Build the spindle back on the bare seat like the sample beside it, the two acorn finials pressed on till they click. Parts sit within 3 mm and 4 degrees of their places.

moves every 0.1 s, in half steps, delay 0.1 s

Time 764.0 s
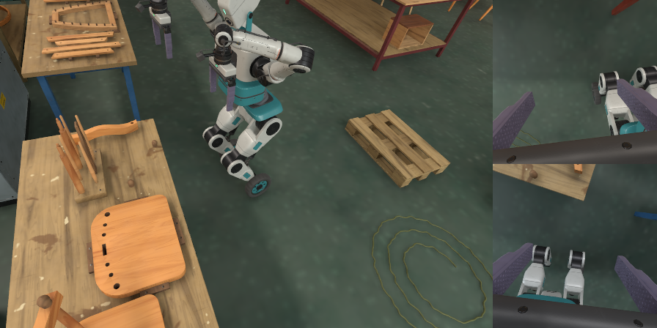C548 R423685580500600500448500586128e439631652 L493691503500600500448500585128e566642508

hold
R500496500 L500496500
R500486500e500486500 L500486500e500486500
R500474500e500472500 L500474500e500472500
R500464500e500462500 L500464500e500462500
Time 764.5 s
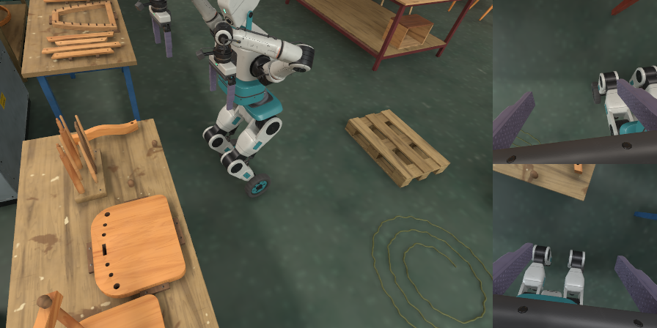C548 R423682580500600500448500586128e439630652 L493689503500600500448500585128e566641508

R500454500e502460499 L500454500e498458501
R500450500e501460497 L500450500e499456503
R500456500e500460500 L500456500e500458500
R500458500e500458500 L500458500e500458500
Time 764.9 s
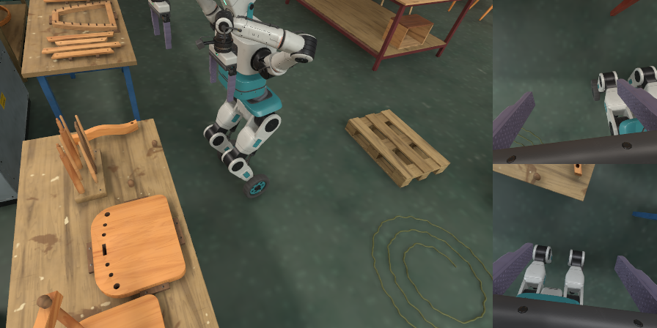C548 R423672580500600500448500586128e440622651 L493679503500600500448500585128e566632508

R500460500e500458500 L500460500e500458500
R500460500e500460500 L500460500e500460500
R500460500e500460500 L500460500e500462500
R500462500e500460500 L500460500e500462500
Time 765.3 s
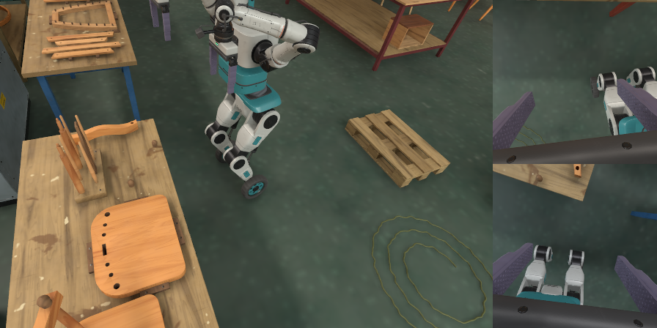C548 R423663580500600500448500586128e440612651 L493670503500600500448500585128e566622508

R500464500e500460500 L500462500e500462500
R500462500e500462500 L500462500e500462500
R500462500e498462501 L500464500e500462500
R500462500e498460501 L500462500e500460500
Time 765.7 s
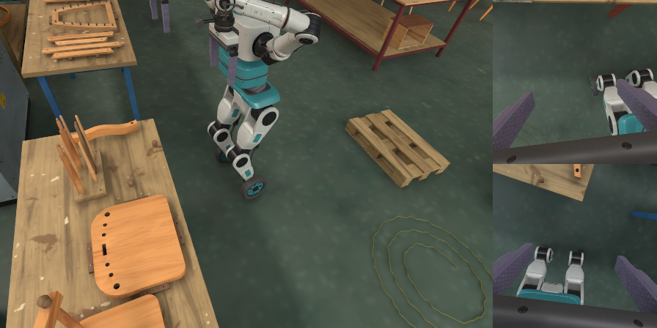C548 R423654580500600500448500586128e440604651 L493661503500600500448500585128e566614508

R500464500e498460501 L500464500e502460499
R500472500e497460504 L500472500e503464496
R500484500e499476503 L500484500e503478496
hold
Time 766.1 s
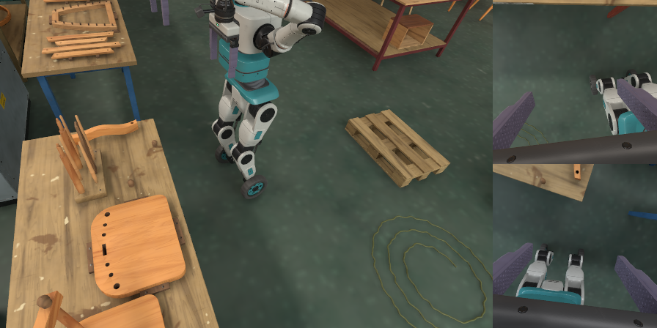C548 R423647580500600500448500586128e439595652 L493654503500600500448500585128e566605508

hold
hold
R500498500
hold
B500500502
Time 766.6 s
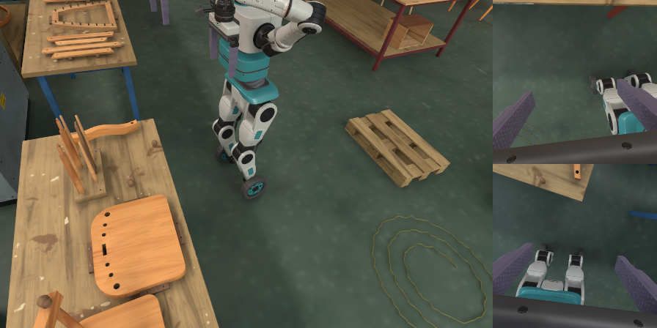C548 R423647580500600500448500586128e439594652 L493654503500600500448500585128e566604508

B500500509
B500500520
L502500499 B500500531
R501500497 B500500541
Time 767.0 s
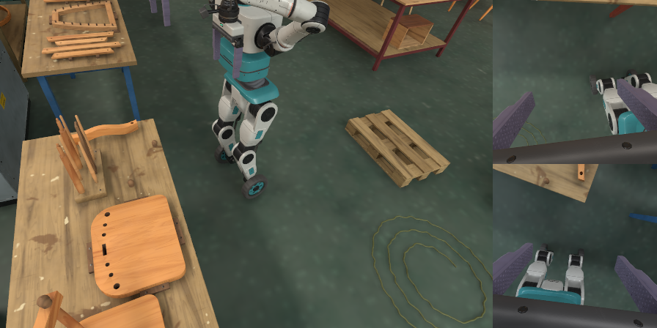C548 R425647576500600500445500583128e438594649 L498654501500600500444500583128e569604509

L502500499 B500500550
R502500499 L502500499 B500500557
B500500564
L503500501 B500500570
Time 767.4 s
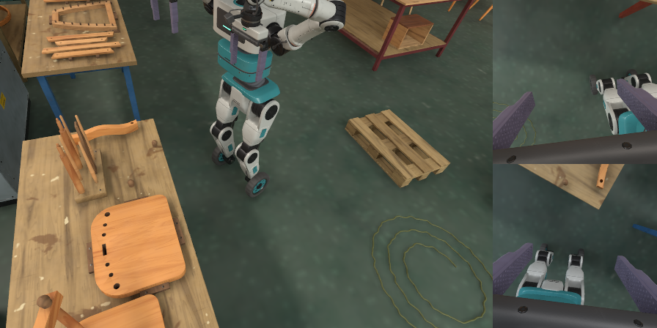C548 R434647560500600500432500573128e435594636 L518654498500600500432500573128e586605517

B500500574
B500500576
B500500577
B500500576
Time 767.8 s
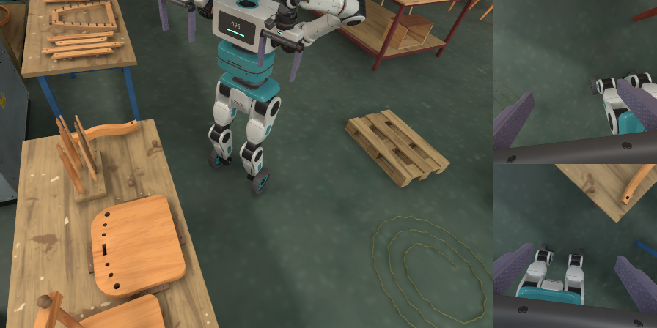C548 R450647540500600500417500556128e434594615 L547654500500600500417500555128e608605533

B500500573
B500500569
B500500564
B500500557
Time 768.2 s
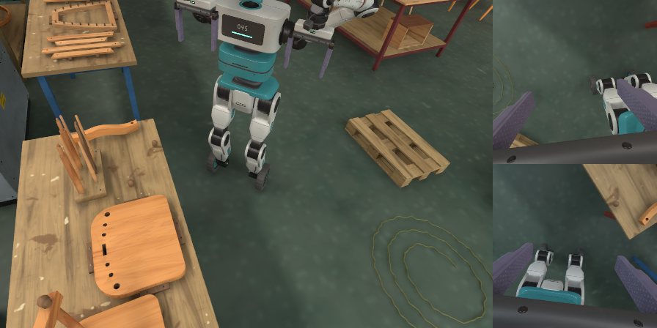C548 R470647525500600500407500536128e438594594 L573654508500600500407500535128e626605554

B500500549
B500500540
B500500530
L497500499 B500500519
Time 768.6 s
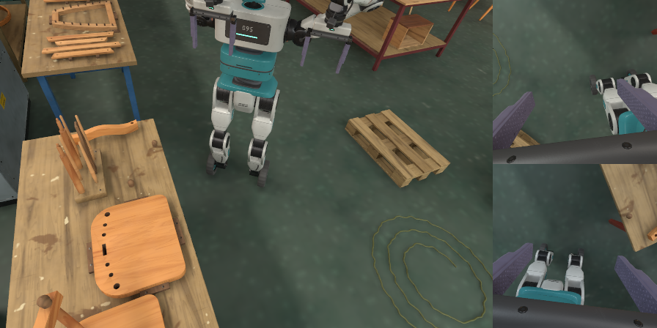C548 R484647518500600500402500522128e443594581 L588654516500600500402500522128e635605571

R497500499 B500500509
B504500506
R498500501 L499498498 B512500513
B523500524
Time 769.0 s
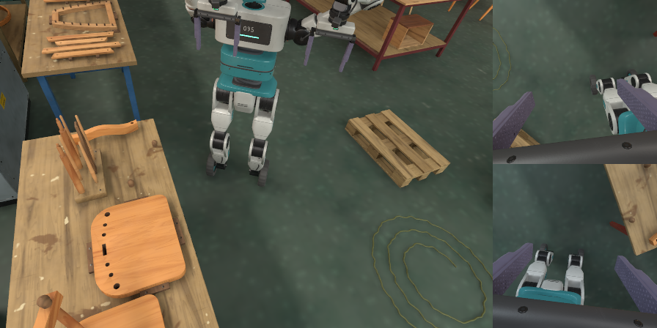C548 R487647516500600500402500519128e444594577 L591653517500600500402500518128e636605574

R502502495 B533501536
L501504497 B542502546
L502502499 B549503554
B555503561
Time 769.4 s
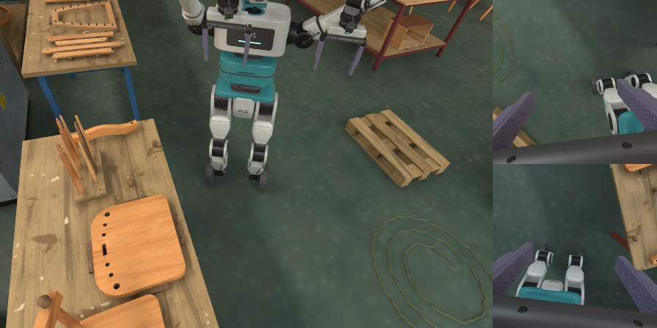C548 R498647497500600500400500507128e447594555 L601654510500600500400500506128e638604573

L502500499 B560503566
B564504570
R504500498 B565505572
B565505572
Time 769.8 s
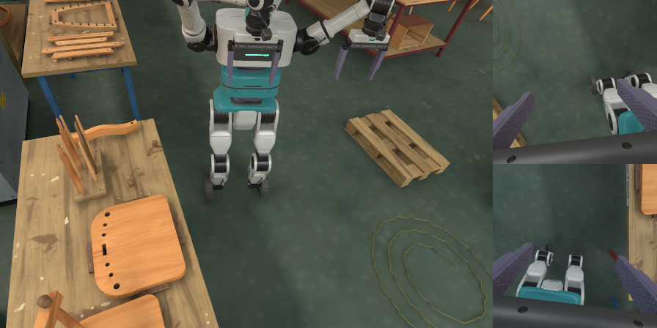C548 R522647466500600500401500486128e460594514 L620653501500600500401500485128e643605570

B564504571
L501500502 B561504568
R498500501 B557503563
L501500502 B551503556
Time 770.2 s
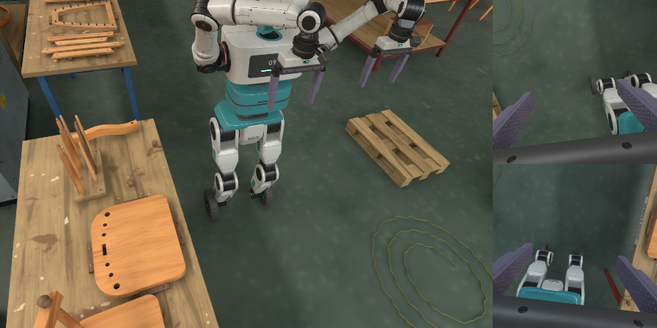C548 R553647441500600501406500465128e483594474 L641654496500600500407500464128e649605569

B543502548
B535501539
B526501528
R496498502 B516501517
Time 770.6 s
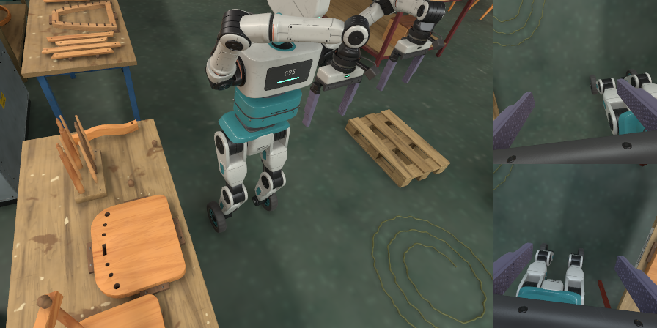C548 R576647428500600500412500452128e503594449 L656654495500600500412500452128e653605568

R496498502 L497498499
B502500497
L496498502 B505499490
B510499483
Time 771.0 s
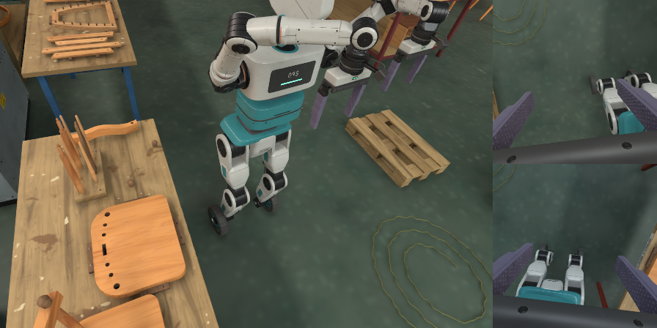C548 R578646427500600500413500451128e507594444 L657653494500600500413500451128e654604567

B515500475
R500502496 L501502497 B519500468
L499500498 B522499462
B526499456
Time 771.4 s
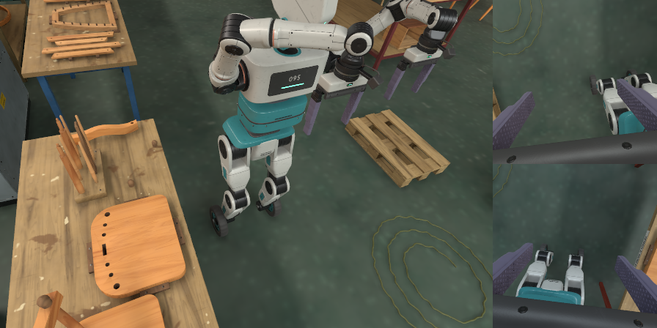C548 R573647417500600500409500458128e504594442 L657654478500600500409500458128e660604553

B529499450
B532498444
B535498439
R497500499 L496500497 B538498434
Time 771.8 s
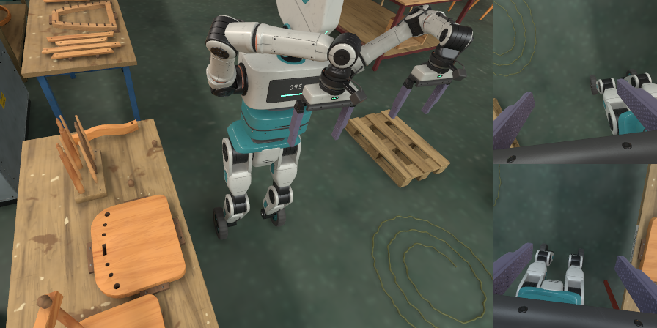C548 R560647401500600500404500474128e496594437 L653654447500600500404500473128e667604523

R497500499 B540497430
B541497427
B543497424
B545497421
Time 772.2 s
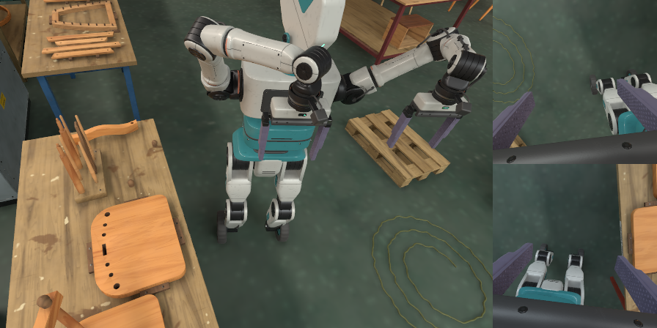C548 R538647384500600500400500496128e484594432 L639654408500600500400500495128e670604480

B546496420
L499500498 B546496419
B546497418
B546497419
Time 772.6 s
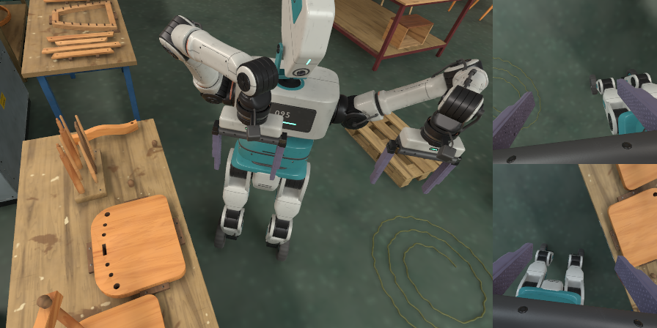C548 R509647370500600500402500521128e469594431 L613654368500600500402500520128e661604431

B546496420
B545496421
B544497423
B542498426
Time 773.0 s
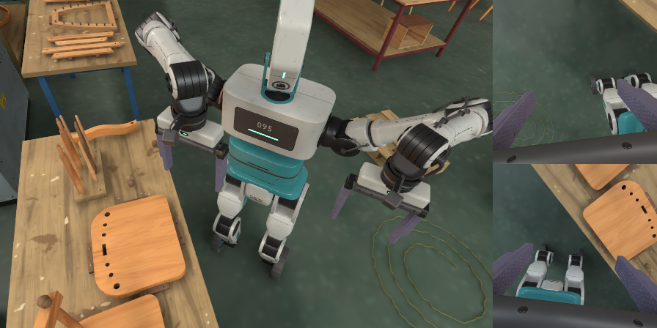C548 R478647364500600500410500544128e455594433 L578654336500600500410500544128e640604385

B540498430
B538497434
B535497438
B532498443
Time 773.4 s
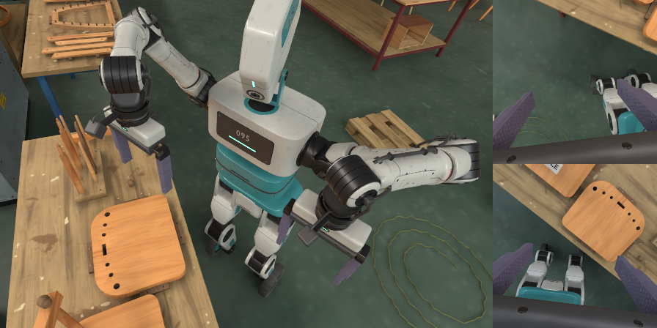C548 R451647365500600500422500562128e443594437 L543654316500600500422500562128e613604349

B529499448
L504500500 B526499454
R502500499 B523499460
B519500467
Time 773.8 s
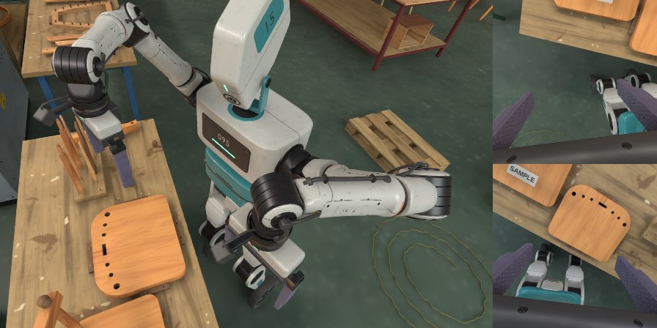C548 R432647369500600500433500574128e434594442 L516654307500600500432500574128e589604328

B515500474
B511500481
B507500488
R502500499 L503500501
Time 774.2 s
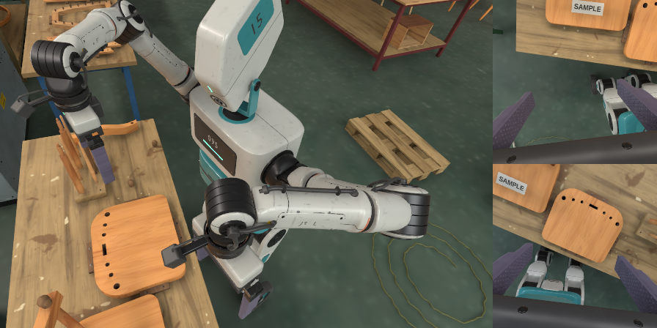C548 R423647372500600500438500579128e431594445 L502654304500600500438500579128e574604318

hold
hold
hold
hold
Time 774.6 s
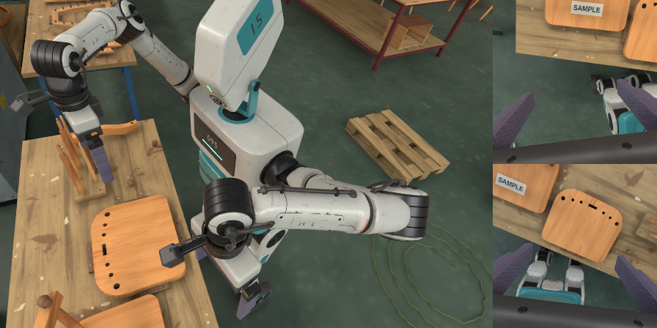C548 R424647372500600500438500579128e430594445 L502654304500600500438500579128e573604317

hold
hold
R488508513500510500460
R474518524500520500460
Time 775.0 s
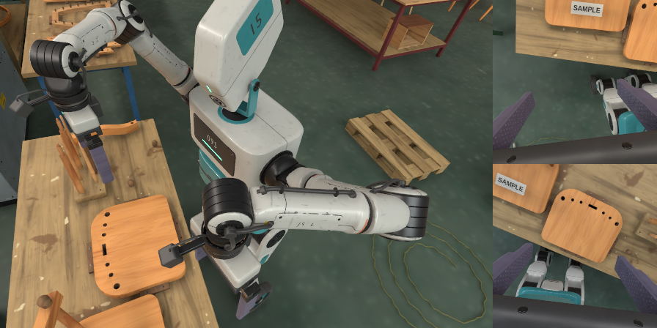C548 R423647372500600500439500579128e430594445 L502654304500600500438500579128e573604317

R464528534500526500460
R458532541500532500500
R454534546500536500460
R452534547500538500460e471518544
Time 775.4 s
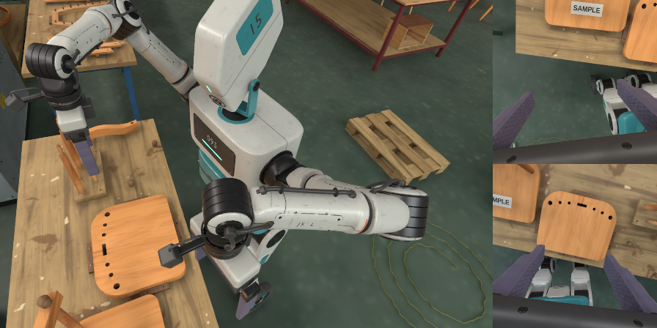C548 R415653380500600500458500591088e426595453 L502654304500600500438500579128e573604317

R454536546500536500460e468522543
R451536545500536500460e467526541
R451536545500536500460e467530541
R454536546500536500477e469534540
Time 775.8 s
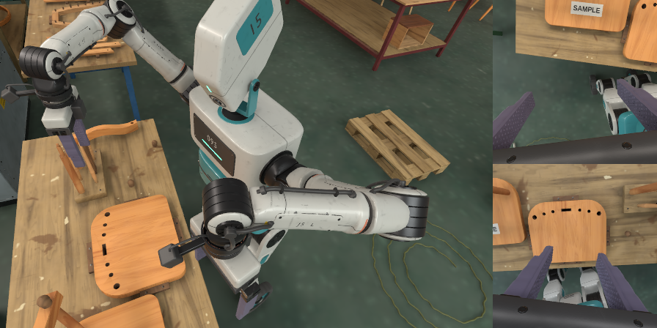C548 R404662391500600500486500599057e420600463 L502654304500600500438500579128e573604317

R454534546501536502500e475528540
R452534547501538502500e477530539
R454534546500538500500e476534537
R454536546502536499500
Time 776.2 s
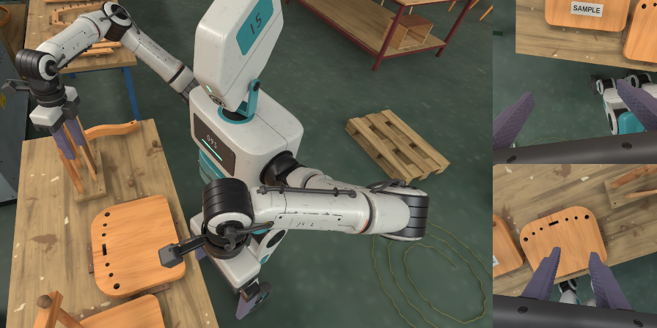C548 R393669401500600500515500599045e414607472 L502654304500600500438500579128e573604317

R451536545500536500500e481534534
R451536545500536500500e482538536
R452536547500536500500e488534533
R454534546501536502500e487538531
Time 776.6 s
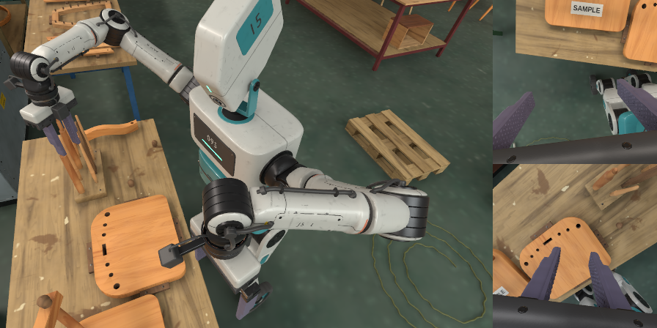C548 R383678411501600500542500591045e409615481 L502654304500600500438500579128e573604317

R454534546501536502500
R452536547500536500500e489534528
R451536545500538500500e490536525
R453536544501538502500
